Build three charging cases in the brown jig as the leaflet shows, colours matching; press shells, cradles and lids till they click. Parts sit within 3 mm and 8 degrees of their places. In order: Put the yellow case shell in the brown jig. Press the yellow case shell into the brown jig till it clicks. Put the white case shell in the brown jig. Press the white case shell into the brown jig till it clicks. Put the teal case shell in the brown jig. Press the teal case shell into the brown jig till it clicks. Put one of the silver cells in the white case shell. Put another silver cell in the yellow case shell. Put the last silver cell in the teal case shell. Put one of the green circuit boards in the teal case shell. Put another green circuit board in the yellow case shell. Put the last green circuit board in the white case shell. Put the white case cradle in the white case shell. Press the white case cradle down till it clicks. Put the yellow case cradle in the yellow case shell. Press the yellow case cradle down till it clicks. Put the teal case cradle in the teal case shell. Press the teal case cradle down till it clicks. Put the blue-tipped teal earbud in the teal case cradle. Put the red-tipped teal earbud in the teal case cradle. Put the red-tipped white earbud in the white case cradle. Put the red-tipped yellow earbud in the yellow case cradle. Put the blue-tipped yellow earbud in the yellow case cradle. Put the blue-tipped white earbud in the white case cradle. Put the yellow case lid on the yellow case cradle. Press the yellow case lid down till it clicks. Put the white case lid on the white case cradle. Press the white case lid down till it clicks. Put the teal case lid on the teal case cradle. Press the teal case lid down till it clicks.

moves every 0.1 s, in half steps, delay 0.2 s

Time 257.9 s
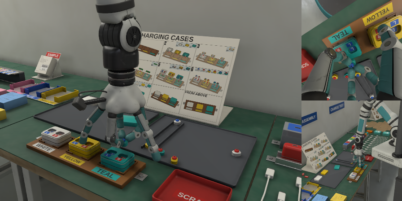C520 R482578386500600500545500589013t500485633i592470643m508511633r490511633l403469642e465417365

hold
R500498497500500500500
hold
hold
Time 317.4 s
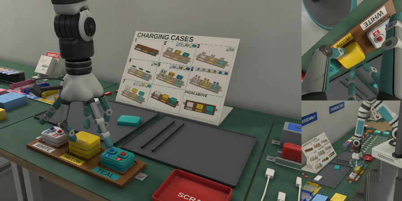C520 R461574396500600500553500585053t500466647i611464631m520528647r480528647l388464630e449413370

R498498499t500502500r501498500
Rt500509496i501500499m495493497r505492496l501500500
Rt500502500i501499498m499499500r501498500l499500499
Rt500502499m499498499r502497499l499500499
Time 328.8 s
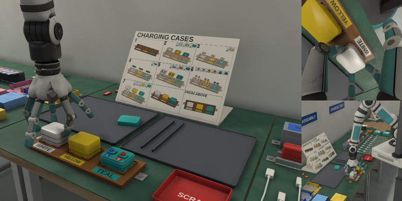C520 R437578409500600500414500552078t500454647i601467638m527539647r472538647l398467638e434418380

Ri508497494m500499500l493497494
Ri506498495l494498495
hold
Ri501500499l498500498
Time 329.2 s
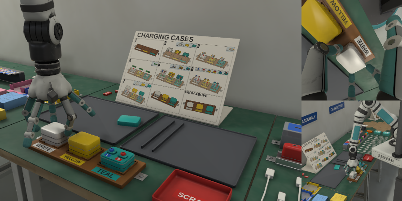C520 R437578409500600500414500552080t500452647i610464632m528539647r472539647l390464632e434418380

Ri504499497
R500496497i504499496l499500499
R500482497i502499498l497499497
R500470497t500503500m499498500r501498500l497499497
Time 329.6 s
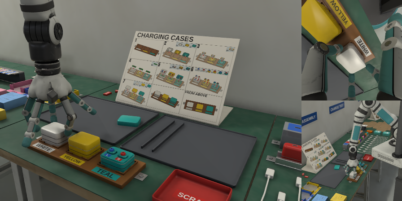C520 R437578409500600500414500552080t500452647i611464631m528539647r472539647l390464632e434418379

R500476497t500506500m497495500r503496500
R501488496t500509500m495493500r505493500l498499498
Rt500510500m494491500r507491500
Rt500511500m494491500r507491500
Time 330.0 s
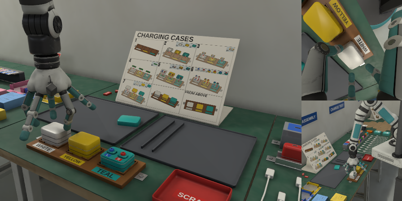C520 R437574409500600500414500552073t500456647i613463629m526536647r473536647l389464631e433415376

Rt500511500m493491500r507491500
Rt500506500m497496500r503495500
Rt500505500m497496500r503495500
Rt500505498m498497499r502497499
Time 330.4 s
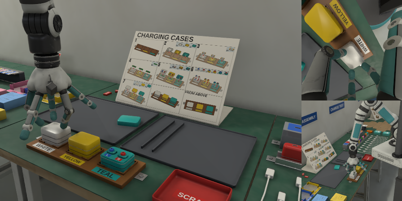C520 R438574409500600500414500552047t500470647i613463629m518526647r481526647l388463630e433415376

Rt500511495i498501502m494492496r506492496l502501502
Rt500499500i500500499m499498500r501499500l499500499
Rt500496502i501500499l499500499
hold
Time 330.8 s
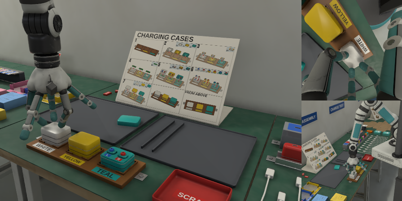C520 R438574409500600500414500552031t500478644i612464630m514520645r485520645l389464631e433415376

Ri501500499l498499498
hold
R500502497
R500508497
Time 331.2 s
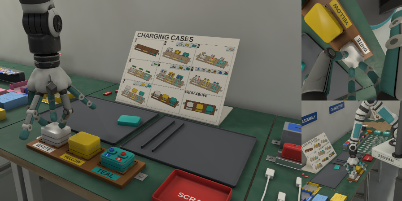C520 R438574409500600500414500552038t500473647i613464629m516521646r484522647l388464630e433415376

R500514497
R500518497
R500526497
R500530497
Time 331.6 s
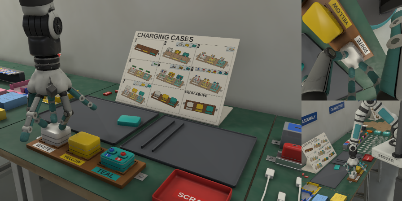C520 R438575409500600500414500552038t500473647i613464629m516521646r484522646l387463629e434416378

R500532497t500501500m500501501
R500528497m500501501
R501510498t500501500
R501492498t500499501m501502501r499501501
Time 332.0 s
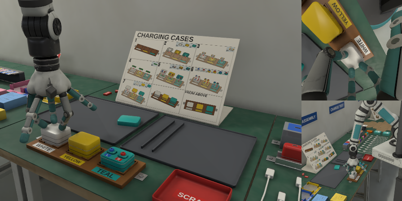C520 R437576409501600500414500552038t500472646i613464629m516521645r484522646l387463629e433417378

R500490497r499502501
R501492496
Rt500499500
hold
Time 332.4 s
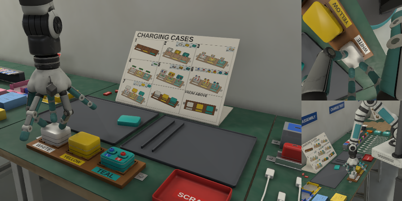C520 R438575409500600500414500552041t500472647i613464629m517523646r483523647l387463629e433415377

hold
R500496497
R501494498t500498500m501502500r499502500
R509488505500508500500t500495500m503505500r497504500
R521486516500518500500t500492500m505507500r495507500
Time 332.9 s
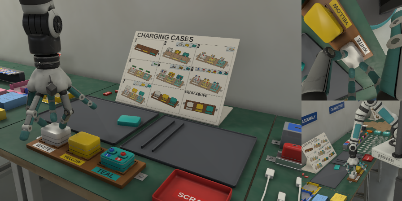C520 R438574409500600500414500552042t500471647i613464629m517523646r483524647l387463629e434415376

R543486530500532500500t500490500m506509500r494508500
R564488545501544498500t500491500m506508500r494508500
R578492554500554500500
R581496560500560500500
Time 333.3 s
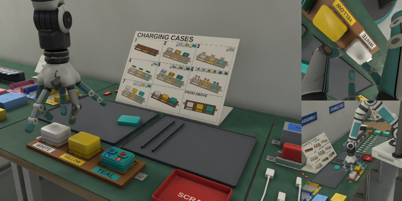C520 R447571416500600500428500569063t500460647i613464629m523532646r477532647l387463629e438415376

R582496561501562498500
R584498559501560498500
R584500559501560498500
R582504558501560498500
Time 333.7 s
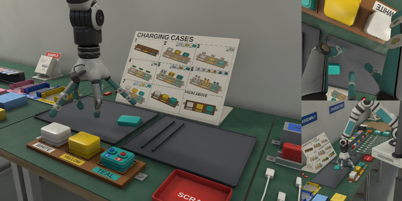C520 R465571429500600500466500594070t500457647i613464629m525535646r475535647l387463629e447421379

R576514556501556498500
R569526549500550500500
R551540536500538500500
R530546521501524498500
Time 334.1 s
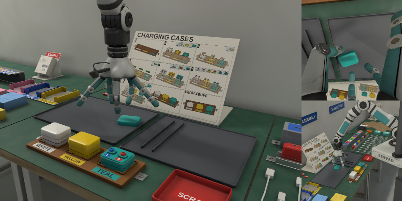C520 R481574442500600499508501600070t500457647i613464629m525535646r475535647l387463629e456431384

R512530508
R503508500501502498500
hold
hold
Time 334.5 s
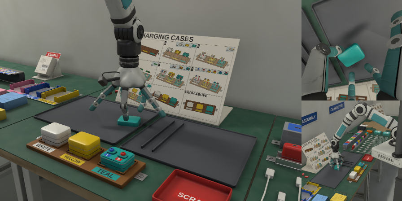C520 R486581445500600499519501598070t500457647i613464629m525535646r475535647l387463629e459438387

R498506496503502500500
R497514495502504501500
R497520495
R500520497
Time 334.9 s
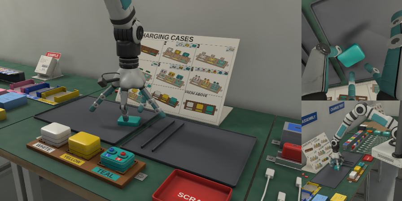C520 R485583444500600500520500598070t500457647i613464629m525535646r475535647l387463629e459439388

R500514497
R500506497501500498500
hold
R498500499
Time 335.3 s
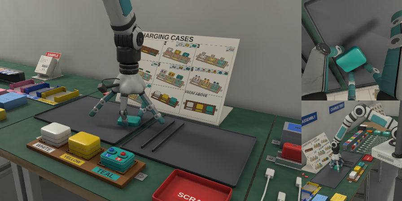C520 R485586444500600500521500598070t500457647i613464629m525535646r475535647l387463629e459442389

hold
Rt500504500m498497500r502497500
Rt500505500m497496500r503496500
Rt500505500r503496500
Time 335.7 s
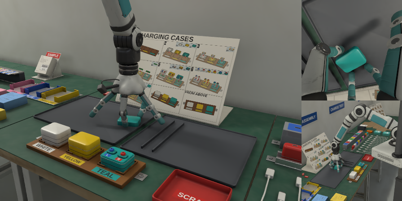C520 R485586445500600500521500598069t500458647i613464629m525535646r475534647l387463629e459442389

Rt500505500m497496500r503496500
Rt500505500m497496500r503496500
Rt500505500m497496500r503496500
Rt500502499m500499499r501499499l501500500
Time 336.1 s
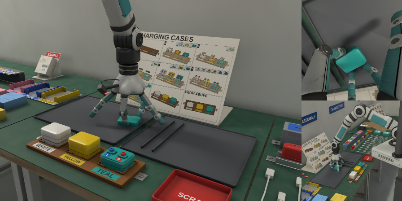C520 R485586445500600500521500598057t500464647i613464629m522530647r479530647l387463629e459442389

Rt500504499i497501503m499498499r502497499l502501502
R500498497t500504498i496501504r501497499l504501503
Ri495501504m498497499r502496499l503501502
Rt500504499i494502505l502501502
Ri494502505
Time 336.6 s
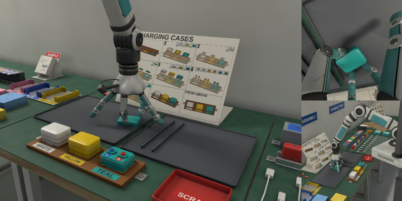C520 R485586445500600500521500598056t500465647i610464632m522530646r479530647l392465634e459442389

hold
R500492497i496501503l499500499
R500482497
R499464492500502500500
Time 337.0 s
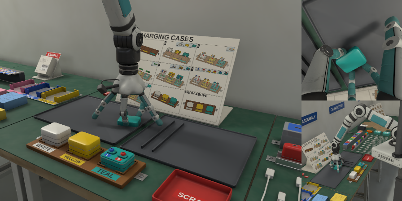C520 R485586444500600500521500598056t500465647i604466637m521530646r479529647l393465635e459441389

R500444479l502500501
R500436455500506500500
R498444429500512500500l503501502
R496462407500514500500l503501502
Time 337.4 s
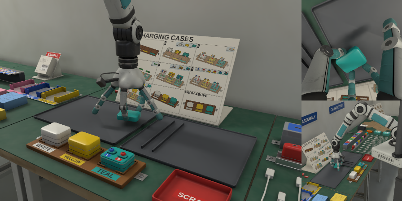C520 R485578442500600500522500598056t500465647i602467638m521530646r479529647l395466636e458432384

R495480395499516502500
R497492391499516502500
R497496391500516500500
R497498391498516499500
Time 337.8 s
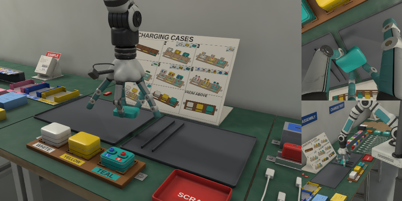C520 R484571422500600500533500594056t500465647i602467638m521530646r479529647l398467638e459420373

R496500388498516499500
R497502394499516502500
R497504402499516502500
R497508421500512500500
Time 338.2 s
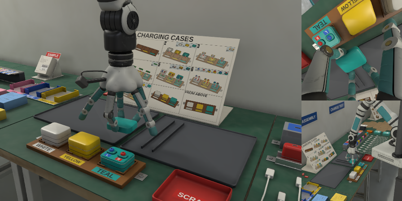C520 R484571398500600500544499590056t500465647i602467638m521530646r479529647l398467638e461414364

R498510445500508500500
R498508469
R499502486498502499500
hold
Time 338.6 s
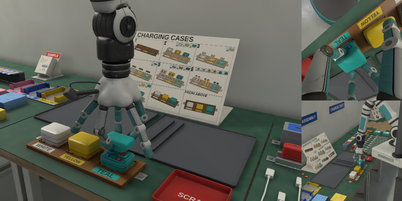C520 R483573383500600501551500586056t500465647i602467638m521530646r479529647l398467638e464413360

hold
hold
R501506498
R501514498
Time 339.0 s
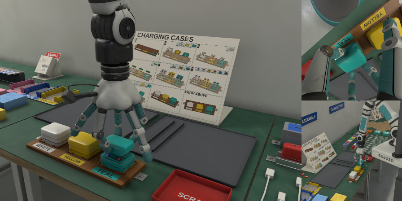C520 R483573383500600500552500586056t500465647i602467638m521530646r479529647l398467638e464413360

R500518497
R500518497
R500512497
R500506497m499498500r501497499
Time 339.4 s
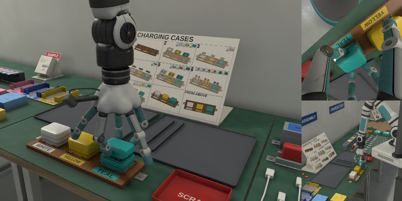C520 R483576383500600500552500586056t500465647i602467638m521530646r479529647l398467638e466416363

R500502497t500501500m500499500r500499500
Rt500499500m500501500r500501500
Rm501501500r499501500
Rt500499500
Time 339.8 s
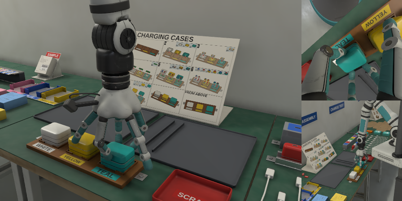C520 R483578383500600500552500586057t500464647i602467638m522530647r479530647l398467638e467417363

Rt500499500m501501500r499501500
Rt500497500m502502500r498502500
Rt500498500m501501500
Rt500498500i505498496l495498496
Ri508498494l492498494
Ri508498493l491497493
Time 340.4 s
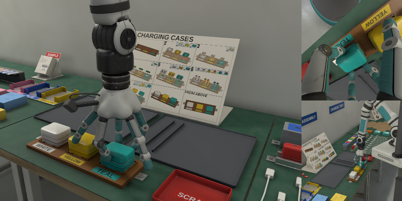C520 R484578383500600500552500586063t500461647i603466637m523532647r477532647l397466637e467417363

Rt500500499i506498495l494498495
hold
Ri502499498l498499498
Ri501500499
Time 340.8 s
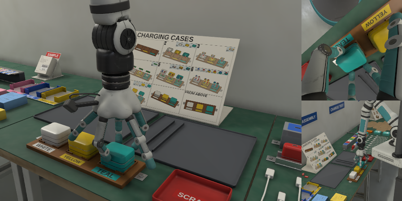C520 R484578383500600500552500586063t500460647i612463630m523532647r477532647l389464630e467417363

R500496497
R500484497i503499497
R500472497t500501500i502499498m499499500r501498500
R498476496t500505500m497496500r503495500
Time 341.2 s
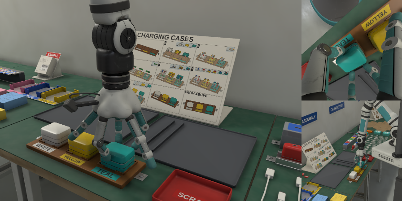C520 R484577383500600500552500586063t500460646i611464631m523532647r477532647l388463629e466416363

R497488495t500508500m495493500r505492500
Rt500510500m494491500r506491500
Rt500504500m497496500r504495500
Rt500504501m497496500r503496500
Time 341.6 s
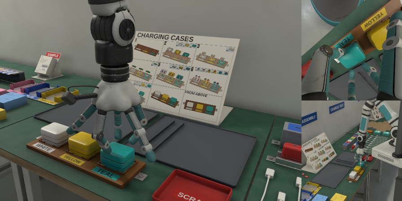C520 R483574382500600500552500586048t500468646i612463630m519526647r481526647l388463629e464413361

Rt500504499i501500499m498497499r503496498
Rt500513495i499501501m493490496r507490495l504502504
Rt500501500i501500499m499499500r501499500l499500500
R500502497i503499497r498503502
